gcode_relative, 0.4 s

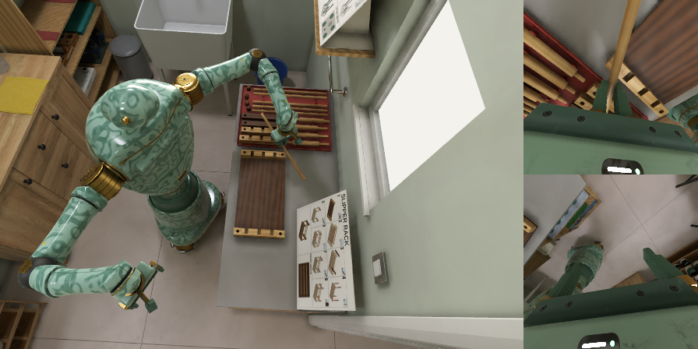R 403 -423 310, 0 0 -100, 0 -100 0, 110. L 464 367 99, 0 1 -100, -51 -86 -1, 12. Base. Camera 718 -326 1297, -19 38 -90, 86 51 3

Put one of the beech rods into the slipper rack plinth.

T2 G91 G1 X31.8 Y-87.4 Z-3.6 A-0.1 B-0.1 C-15.8 S0.0
